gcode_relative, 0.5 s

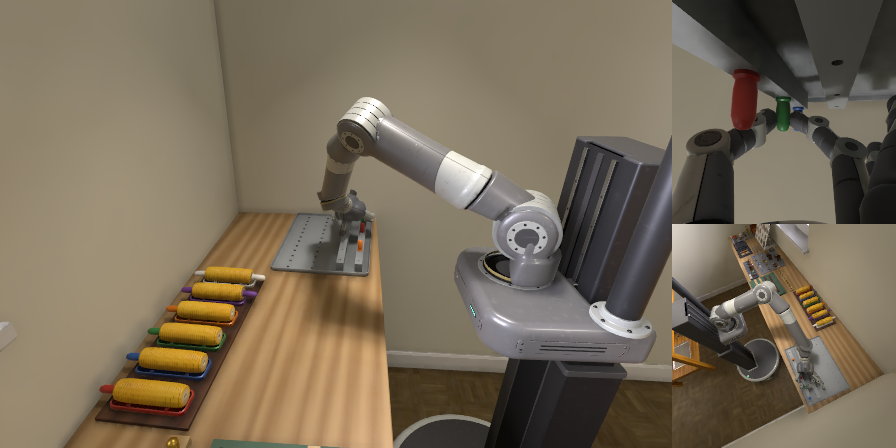R 369 -616 65, -37 -73 -58, 89 -45 0, 11, tips 0 -19 175, 30 114 166, 0 15 178, -30 113 166. Base. Camera 413 692 660, 4 -90 -43, -100 -4 1

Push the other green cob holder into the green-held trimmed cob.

G91 G1 X0.3 Y0.9 Z6.3 A0.0 B0.0 C0.0 S0.0
M100 (index) 0.0 -11.3 6.7
M100 (ring) 0.0 -11.3 6.7
